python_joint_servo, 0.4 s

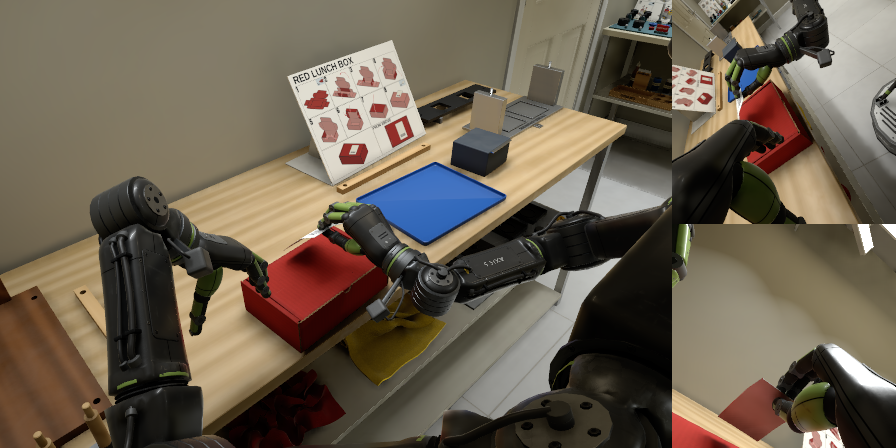R joints 43 24 -75 104 -55 -70 92, 568 -26 965, 91 6 -41, 41 2 91, 0, tips 15 43 123, 20 55 124, 4 55 124, -12 52 121, -27 54 109. L joints 61 36 -35 82 86 -101 -51, 512 207 977, -1 7 -100, -5 100 7, 96, tips 15 12 123, 21 -105 125, 4 -106 125, -12 -107 122, -28 -104 103. Torso joints 402. Base. Camera 28 436 1482, 61 -54 -58, -68 -73 -3
right.servo_j([0.757, 0.421, -1.313, 1.820, -0.963, -1.216, 1.600])
right.gripper.move(0.000)
right.move_thumb(0.015, 0.043, 0.123)
right.move_index(0.020, 0.055, 0.124)
right.move_middle(0.004, 0.055, 0.124)
right.move_ring(-0.012, 0.052, 0.121)
right.move_little(-0.027, 0.054, 0.109)
left.servo_j([1.063, 0.623, -0.610, 1.429, 1.507, -1.762, -0.893])
left.gripper.move(0.096)
left.move_thumb(0.015, 0.012, 0.123)
left.move_index(0.021, -0.105, 0.125)
left.move_middle(0.004, -0.106, 0.125)
left.move_ring(-0.012, -0.107, 0.122)
left.move_little(-0.028, -0.104, 0.103)
torso.move(0.402)
base.move(0.000, 0.000, 0.000)

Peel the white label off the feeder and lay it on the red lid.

right.servo_j([0.735, 0.415, -1.332, 1.765, -1.011, -1.206, 1.663])
right.gripper.move(0.001)
right.move_thumb(0.015, 0.047, 0.122)
right.move_index(0.020, 0.050, 0.122)
right.move_middle(0.004, 0.053, 0.123)
left.servo_j([1.094, 0.529, -0.656, 1.323, 1.448, -1.717, -0.921])
left.move_thumb(0.015, 0.013, 0.123)
left.move_index(0.021, -0.106, 0.124)
left.move_little(-0.028, -0.105, 0.102)
